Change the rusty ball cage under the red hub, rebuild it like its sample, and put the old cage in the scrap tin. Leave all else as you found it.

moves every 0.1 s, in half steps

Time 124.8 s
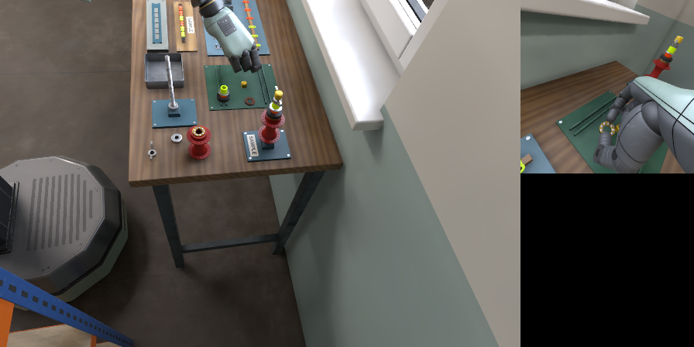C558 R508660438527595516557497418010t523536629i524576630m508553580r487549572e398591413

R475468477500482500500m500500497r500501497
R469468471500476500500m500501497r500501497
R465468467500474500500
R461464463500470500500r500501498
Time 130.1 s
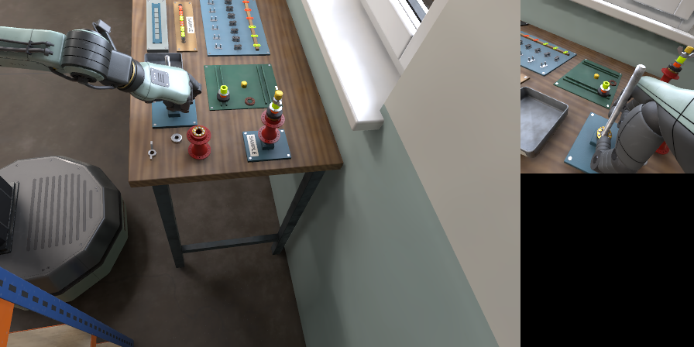C558 R463656398497595531598498518021t523528629i523584630m508553589r487548579e352609385

R500424500
R500424500
R502424500
R502428500
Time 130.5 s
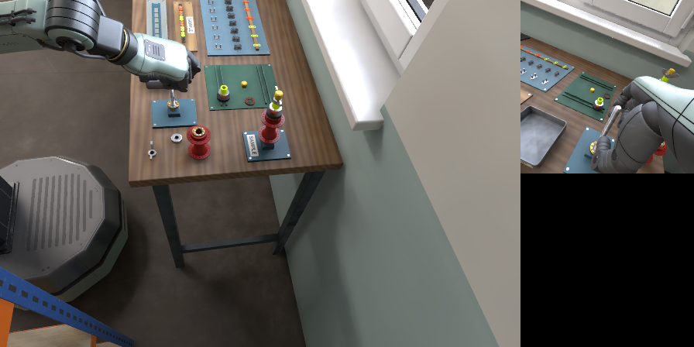C558 R464639398497595531598497518022t523528629i523584630m508553589r487548580e354609384

R500440502
R500458502
R500478500
hold
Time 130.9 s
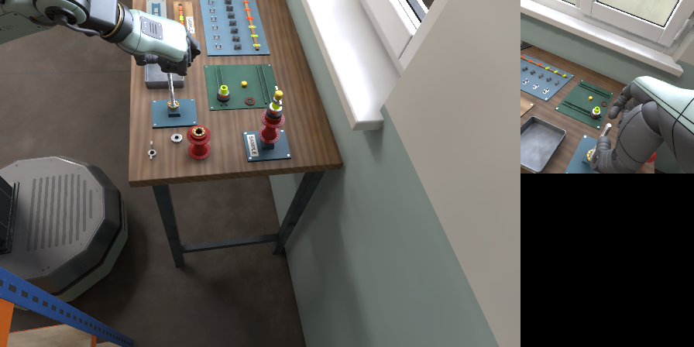C558 R463630398497595531598498518022t523528629i523584630m508553589r487548580e357608384

hold
hold
Rt500499501i500502502m500500501
Rt500494510i500510512m499501514
Rt500479519i501525519m498514538
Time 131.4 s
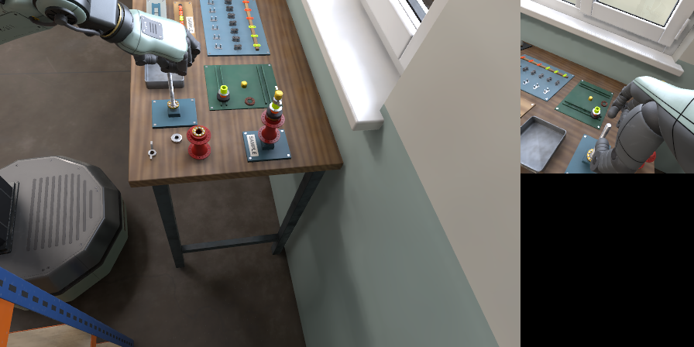C558 R463630398497595531598498518030t523524636i522592640m507552599r487548580e357608384

Rt501467517i505531515m499548554
Rt500469508i506526505m501563542
Rt497482501i507513500m502555519
Rt496492498i504506499m502530502
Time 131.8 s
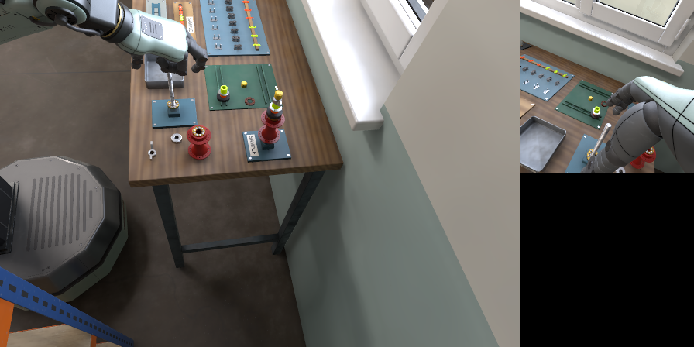C558 R463630398497595531598498518113t521489648i530624649m508619651r487548580e357608384

hold
Rm500504500
hold
hold
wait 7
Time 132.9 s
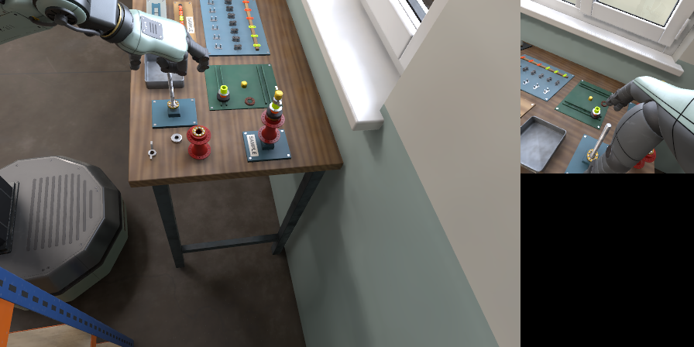C558 R463630398497595531598498518115t519487647i531624650m508626650r487548580e357608384

R502502490504504500500t500508501i500498500m500497499
R504506478510510498500t500511501i500495500m500494499
R507512466516516498500t500513501i500493500m500491500
R507516458520518500500t500511501i500494499m500490501
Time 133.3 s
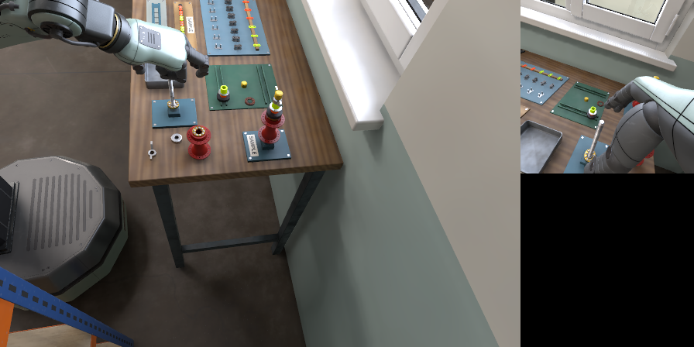C558 R465631394500593538599496511101t519498648i530616652m508620649r487548580e356608383

R507516454520518500500t500511500m500490500
R509516454520518498500t500511500i501495499m500490500
R509516456520520498500t500511500i501493499m500490500
R509518458520520498500t500511500i500490499m500489500
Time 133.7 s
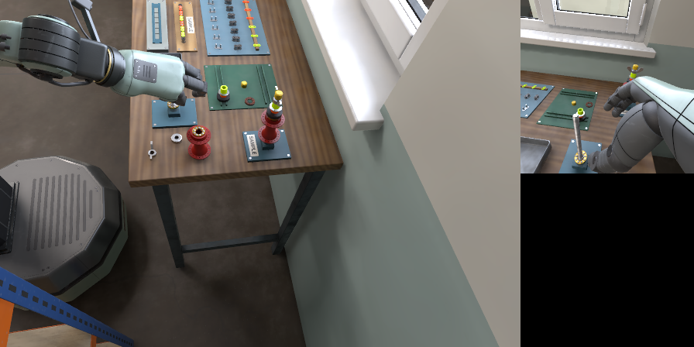C558 R467634384507585552600494496076t519512649i531608650m508606650r487548580e355609382

R507518458520520498500t500510500i500490500m500489500
R507516456520520498500t500509500i500490500m500489500
R507516456520518500500t500501500i500489500m500489500
R509516456520518500500t500501500i500490500m500495500
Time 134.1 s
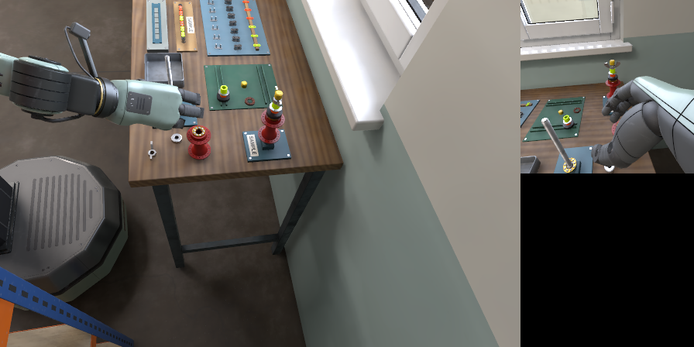C558 R469638375516576563598495481052t519522649i531594650m508592650r487548580e355609382

R509516456520520498500t500502500i500495500m500496500
R507518458520520498500i500497500
R507518458520520498500t500501500
R507518458520520498500t500505499i500496500m500496499r500500498
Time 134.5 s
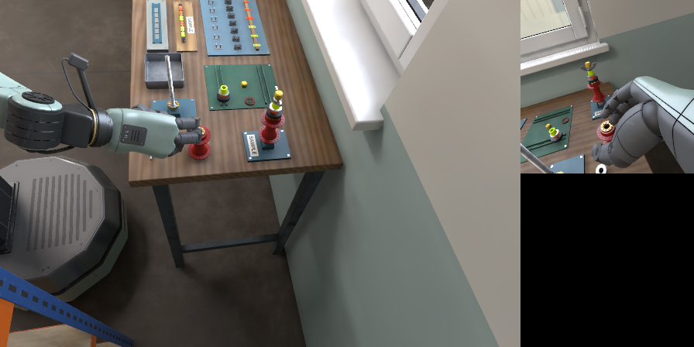C558 R472641366527565571594498466046t519524649i531588650m508588650r487548580e355608380

R507518458520518500500t500501500i500500501m500499500r500501500
R507524460520518500500i500501500r500500501
R507542464518518500500i500501500r500500501
R505560470514514498500m500501500
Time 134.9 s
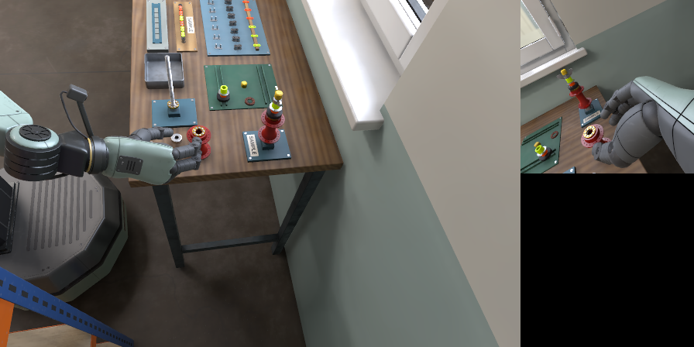C558 R474647357537553576589504454044t519525649i531588650m508587650r487548580e357608378

R504560482508508498500
R500550494502504500500
R500526498
R500508500
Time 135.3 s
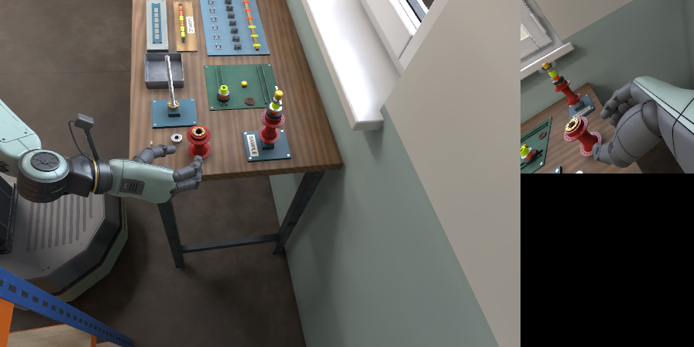C558 R474657355540549577587505451044t519525649i531588650m508588650r487548580e359608376

hold
hold
R506510514
R515520530
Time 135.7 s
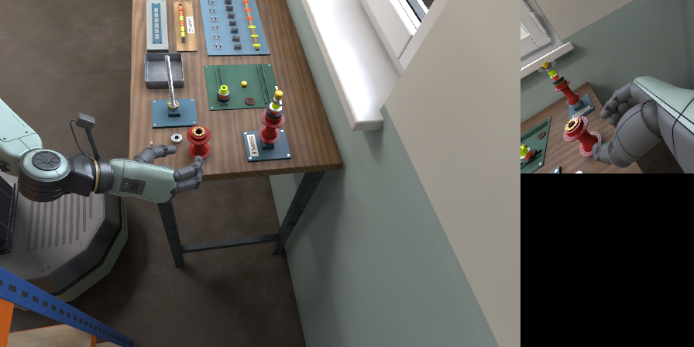C558 R475658356540550577587505451044t519525649i531588650m508588650r487548580e359608376

R523516548
R529506553
R525500543
R517498528
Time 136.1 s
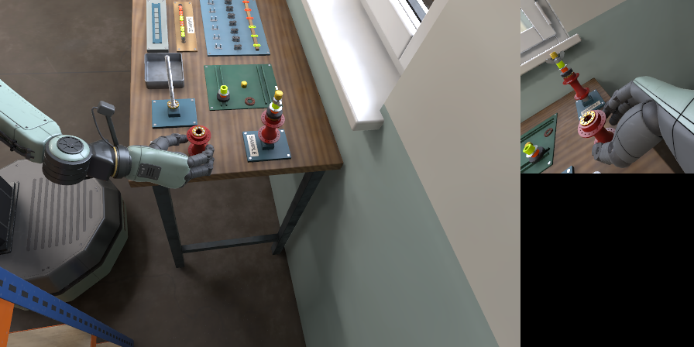C558 R480660366540550577587505451044t519525649i531588650m508588650r487548580e360608378

R508500514
hold
hold
hold
Rt500504500i500496500m500497500
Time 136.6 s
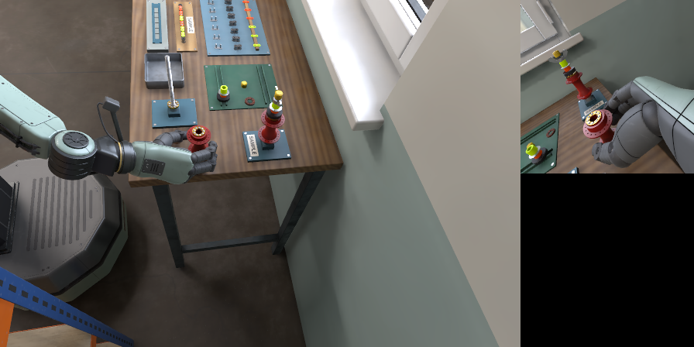C558 R481660368540550577587505451044t519525649i531588650m508588650r487548580e360608378

Rt500507500i500493500m500493500
Rt500510500i500490500m500490500
Rt500511500i500489500m500489500
Rt500509500i500494500m500495500
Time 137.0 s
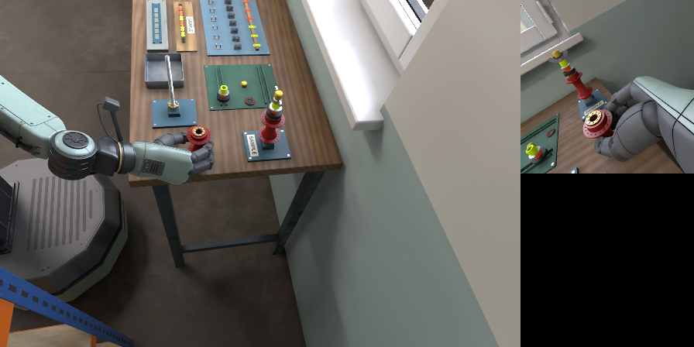C558 R481660368540550577587505451022t519535649i531576650m508577650r487548580e360608378

Rt500499500i500494500m500495500
Rt500505498i499497499m500497499r500500499
Rt501513496i499494498m500494497r500500496
Rt502521494i499493497m500493496
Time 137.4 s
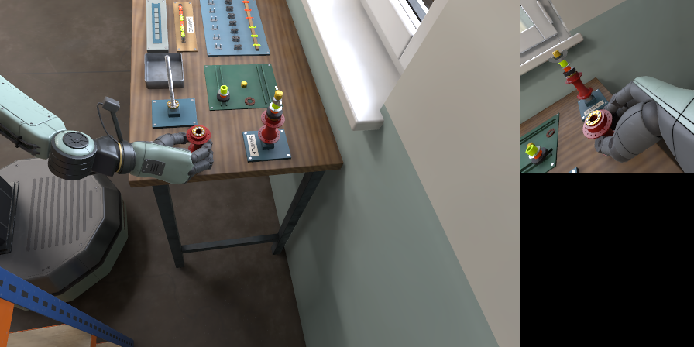C558 R481660368540550577587505451020t519536648i530574650m508575650r487549577e360608378

Rt501513496i499496498m500495497r500500496
R500488500r500500497
R500472500t501511497i499495499m499494498r500500497
R500448500r500501497
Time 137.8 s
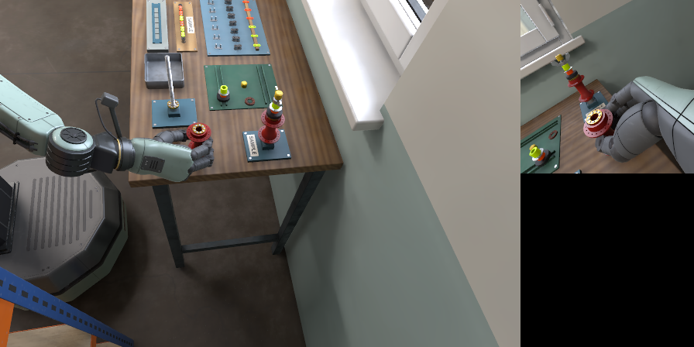C558 R481656368540550577587505451019t519537648i530575650m508576649r487549573e359608379

R498420502
R492404510t502513497i499494498m500493498r500501497
R486404522t502515496i499493498m500492497r500501497
R477412539t502517495i499492497m500491496r500501497
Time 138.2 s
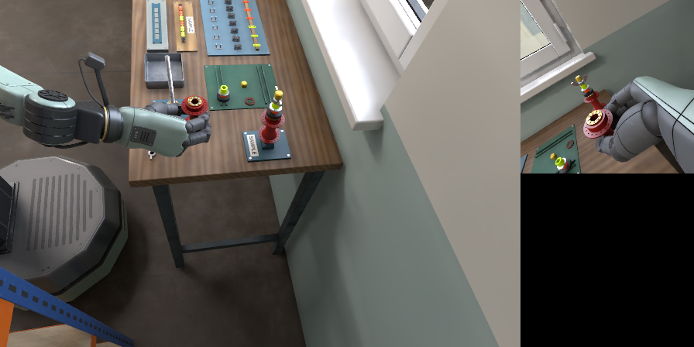C558 R479636371541550576587505450019t519537648i530574650m508576650r487550569e354609382

R469418553r500501498
R463422559r500501498
R463424559m499492497
R463426559
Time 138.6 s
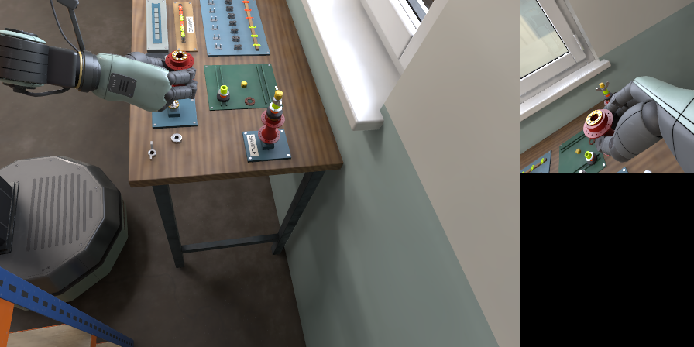C558 R471619384541551576586505450019t519537648i530574649m508575649r487551567e344609387

R463426559
R465440557
R469464553
R477494539
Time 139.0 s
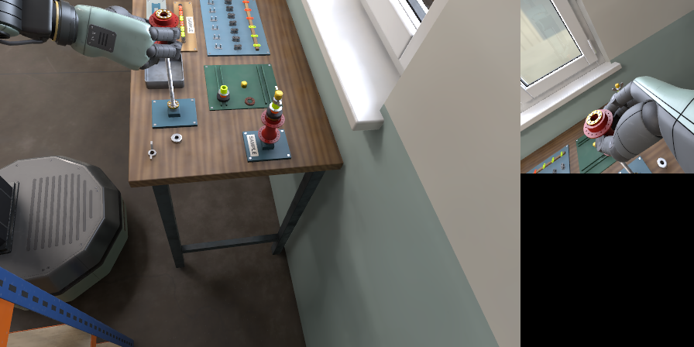C558 R463608396541550576587505450019t519537648i530574649m508575649r487551567e335608389

R488520516
R498528502502500500500
hold
R500504500
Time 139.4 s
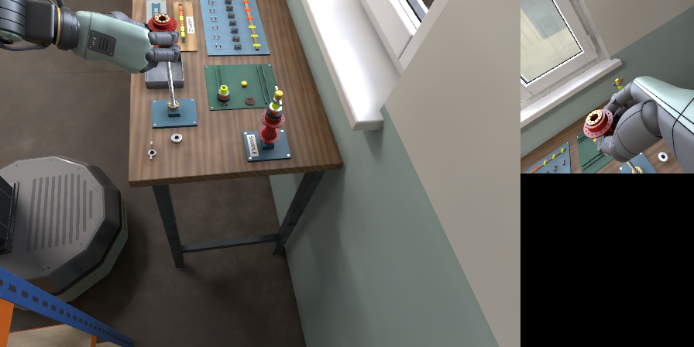C558 R463612397541550577587505450019t519537648i530574649m508575649r487551567e332608390

hold
R500500500
R500504500
R500512500
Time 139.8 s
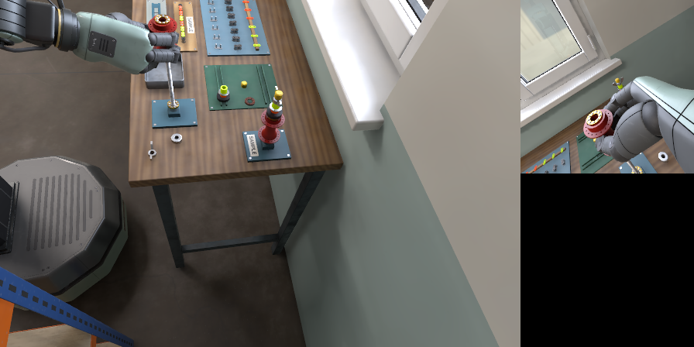C558 R463613397541550577587506450019t519537648i530574649m508575649r487551567e332608390

R500516500
R500516500
R500512498
hold
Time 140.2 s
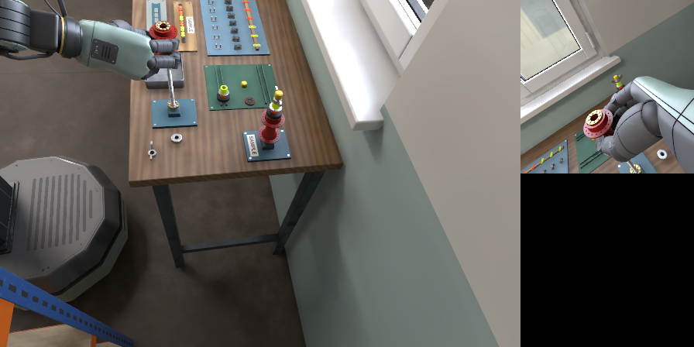C558 R463616396541550577587506450019t519537648i530574649m508575649r487551567e331607390

R500500500
hold
hold
R500520500
R500544500
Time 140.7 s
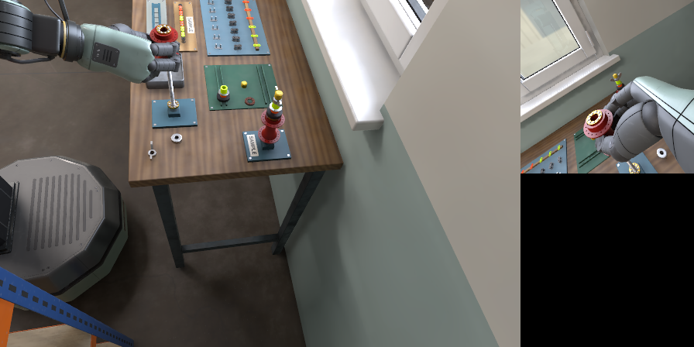C558 R463620397541550577587506450019t519537648i530574649m508575649r487551567e331607390

R500562500
R498570500
R498562500
R498552498
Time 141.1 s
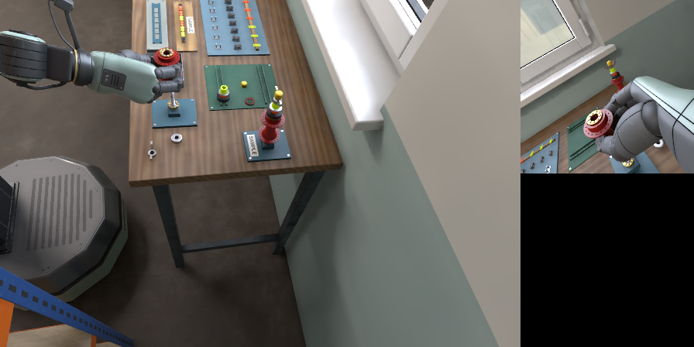C558 R463633397541549577587505451019t519537648i530574649m508575649r487551567e330607391

R500554498
R500562500
R500562500
R498556500
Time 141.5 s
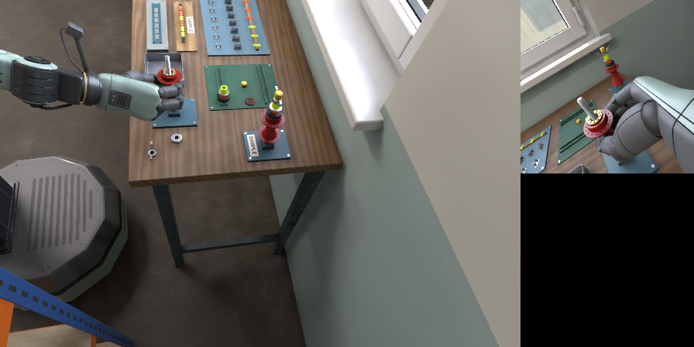C558 R463647397541549577587506451019t519537648i530574649m508575649r487551567e330607391

R498538500
R500522500
hold
R500502500
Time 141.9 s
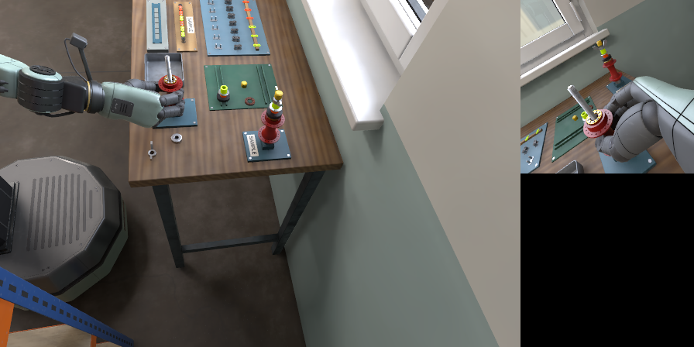C558 R463651397541550577587505450019t519537648i530574649m508575649r487551567e331607390

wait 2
R500502500t501508498i500496499m500496499
Rt499500500i500499500m500499500
Rt500499500i500501500m500501500
hold
Rt500500499i500501500m500501500
Rt500499500i500501500m500501500
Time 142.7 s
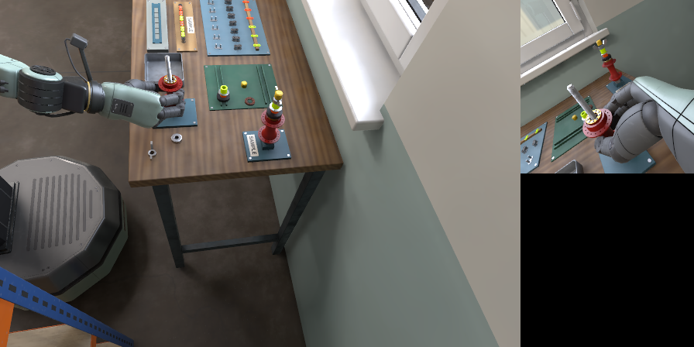C558 R463651397541550577587506450022t520535648i531576650m508577649r487551567e331607390

Rt500495500i500506500m500505500r500500501
Rt500491500i500509500m500509500r500498506
Rt500493500i500508500r500497508
Ri500505500r500497508
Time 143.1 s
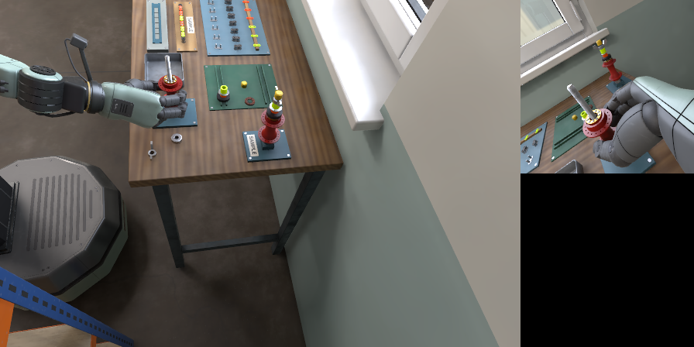C558 R463651397541550577587506450038t519527648i531584650m508585650r487549572e331607390

Rr500499506
Rr500500504
R494500490r500501503
R483500474
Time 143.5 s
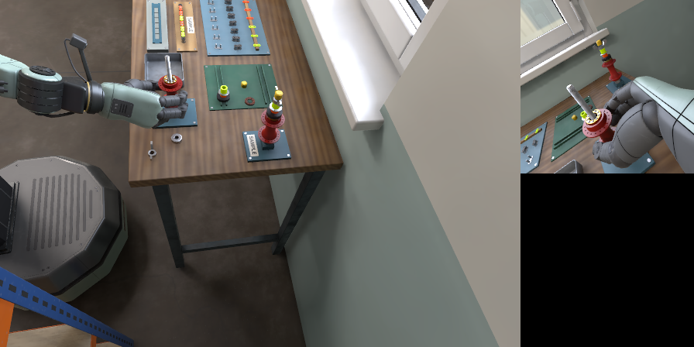C558 R462651396541550577587506450041t519526648i531586650m508586650r487548579e331607391

R475500457r500500501
R467500441498498500500
R473498445490494502500
R493498468478490506500
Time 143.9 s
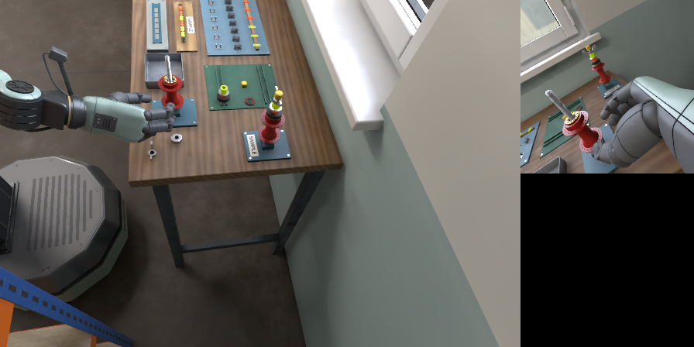C558 R456651385539552576588504452041t519526648i531586650m508586650r487548580e332607394

R512496488470486509500
R518496494466484507500
R516496494466484507500
R514496496466484509500
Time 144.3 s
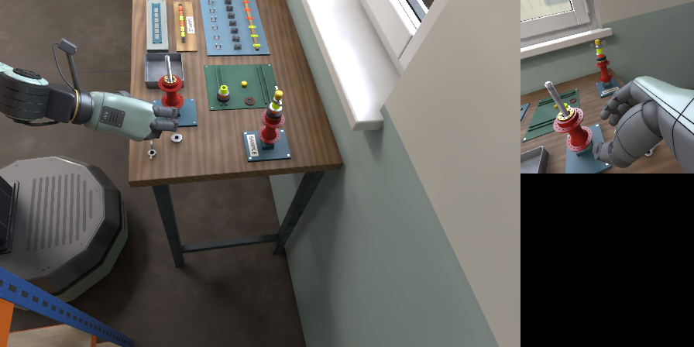C558 R459651382528571565592499462041t519526648i531586650m508586650r487548580e336608391

R516496496466484509500
R516496496466482507500
R516496496468482507500
R516498496468484509500
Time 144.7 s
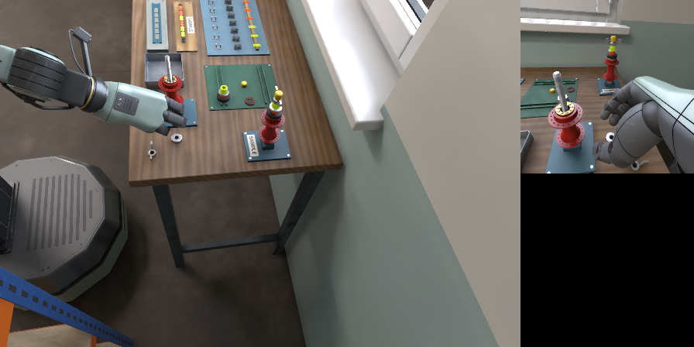C558 R461651380516587547597496475041t519526648i531586650m508586650r487548580e342609388

R514498498468486509500
R514498498466484507500
R514498498466484507500
R514498498468484507500
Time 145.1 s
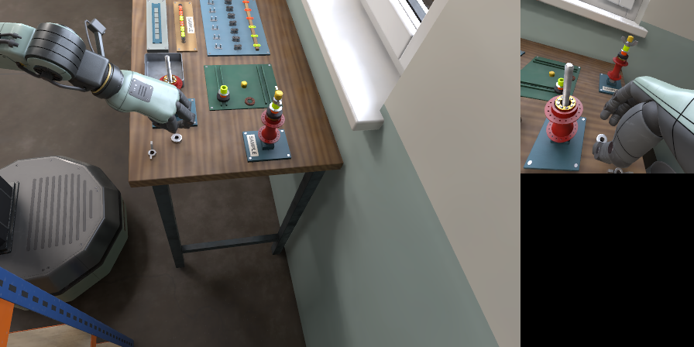C558 R464651379507597525599496487041t519526648i531586650m508586650r487548580e347609385

R514498498468484507500
R514500498466484507500
R512512498474486507500
R506532498486492504500
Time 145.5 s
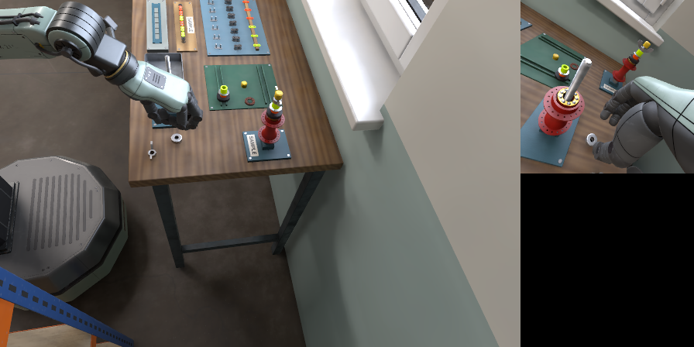C558 R467652377500600503600500499041t519526648i531586650m508586650r487548580e352609385

R502534500
R500518500498500500500
hold
hold
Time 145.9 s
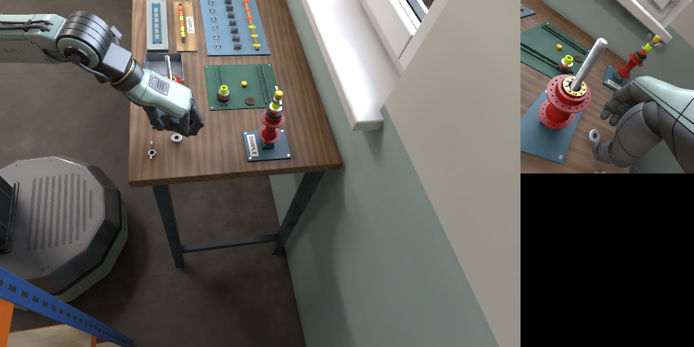C558 R467657377500600500600500500041t519526648i531586650m508586650r487548580e352609385

R500512500t500501500i500499500m500499500
R502524500i500499500
R502536500t501507499i500497499m500497499r500500498
R502540500t500502500i500498500m500498500r499500500
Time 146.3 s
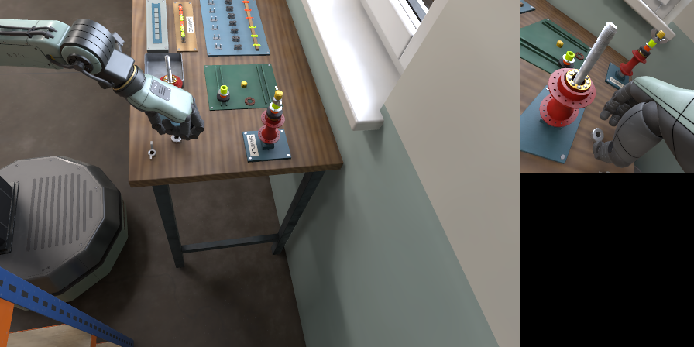C558 R467662377499600500600501500037t520528648i531585649m508585649r487548579e352609385

R500534500t500504500i500498500m500498500r500500499
R500520500t499498501i500501501m500500501r500500501
R500510500t500502500i500499500m500499500
Rt500498500i500501500m501500500
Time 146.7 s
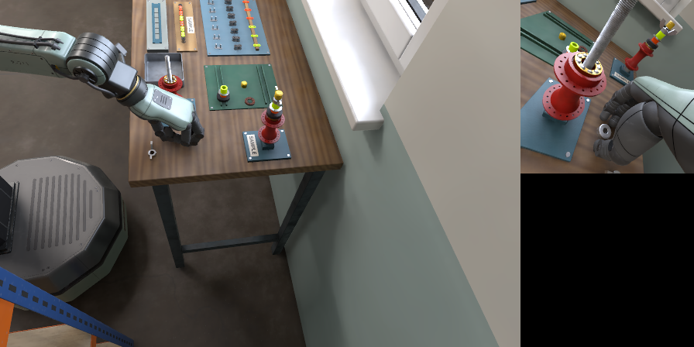C558 R468667377500600500600500500035t519530648i531583650m508584650r486548579e352609385

hold
Rt500498500
Rt500500501i500499500m500499500
Rt500504500i500496500m500495500
Rt500508500i500492500m500492500
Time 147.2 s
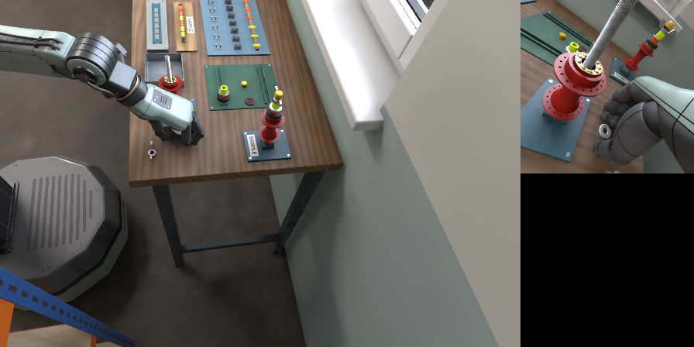C558 R467667377500600500600500500033t520530649i531582650m509582650r486548580e352609385

Rt500505500i500491500m500495500
Rt500504500i500496500m500495500
Rt500504500i500497500m500496500
Rt500505500i500498500
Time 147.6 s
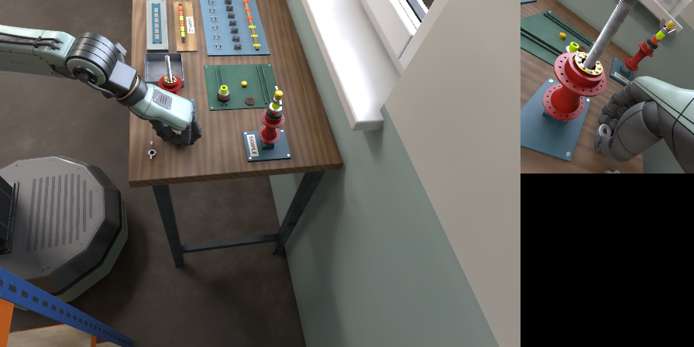C558 R467667377499600500600501500021t520534649i531575650m509574650r486548580e352609385

Rt500502499i500501500m499500500
Rt500506498i500499499m499498499r500500499
Rt501510497i499496499m499496498r500500496
R500498500t501512497i499494499m500494498
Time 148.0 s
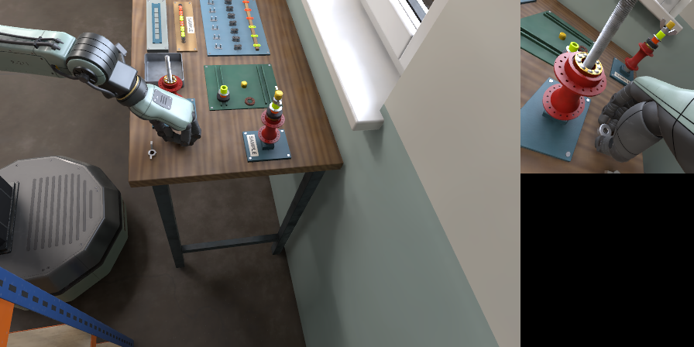C558 R467667377499600500600501500018t520537648i531574649m508574649r486548578e352609385

R500480500r500500496
R502456500i499494498m500494498r500500497
R502426500t500511497r500500497
R500402500r500501497
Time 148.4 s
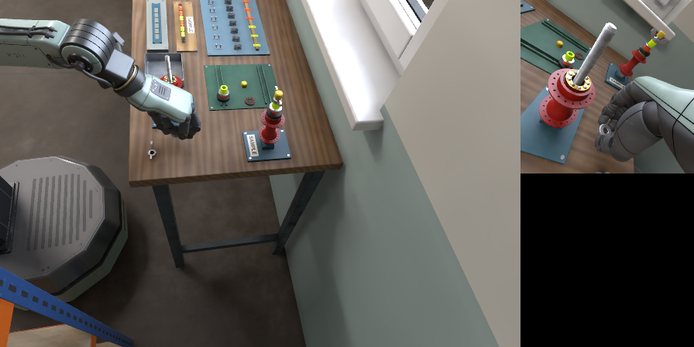C558 R468658377500600500600500500017t520537648i530573650m508573649r486548573e353609385

R500392500
R500390500r500501497
R500390506500496502500
R498394512500490502500r500501497
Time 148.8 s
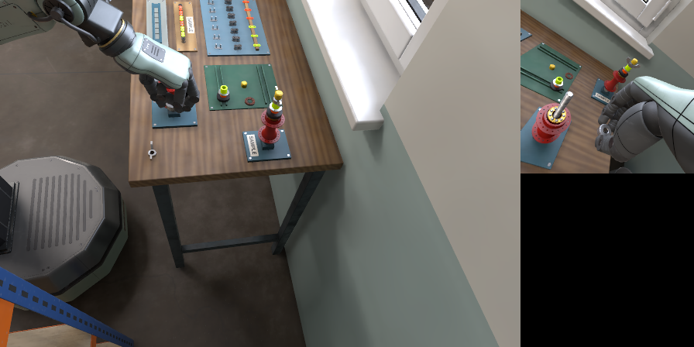C558 R467634377500600500600500501017t520537648i530573649m508573649r486550570e358608384

R495418526500478502500
R493444538502466500500
R493462544502462500500r500501499
R493472544500462502500
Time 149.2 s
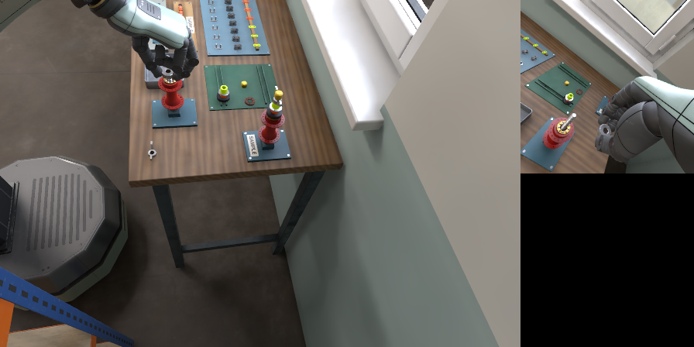C558 R466620384501600500597499522017t520537648i530573649m508573649r486551568e364607383

R493478546500462502500
R493478546502462500500
R491482544502462500500
R491488540500466502500
